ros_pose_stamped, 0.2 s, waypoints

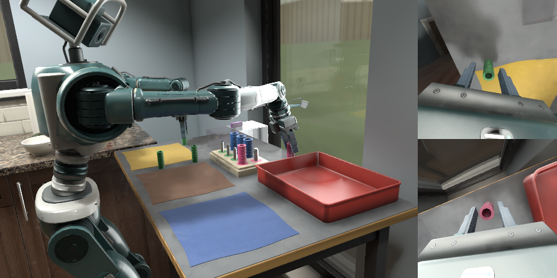R 677 -140 49, 30 -5 -95, -15 -99 0, 46. L 426 273 50, 1 0 -100, -43 -90 -1, 51. Base. Camera -12 -1052 406, 37 89 -27, 91 -40 -6
right_pose: {position: {x: 0.6766, y: -0.1401, z: 0.0492}, orientation: {x: 0.985, y: -0.076, z: 0.153, w: 0.011}}
right_gripper: {position: 0.0457}
left_pose: {position: {x: 0.4257, y: 0.2731, z: 0.0499}, orientation: {x: -0.975, y: 0.220, z: -0.006, w: 0.002}}
left_gripper: {position: 0.0509}
base: {forward: 0.0000, left: 0.0000, turn_left: 0.000}

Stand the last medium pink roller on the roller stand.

right_gripper: {position: 0.0427}
base: {forward: -0.0001, left: 0.0000, turn_left: 0.000}
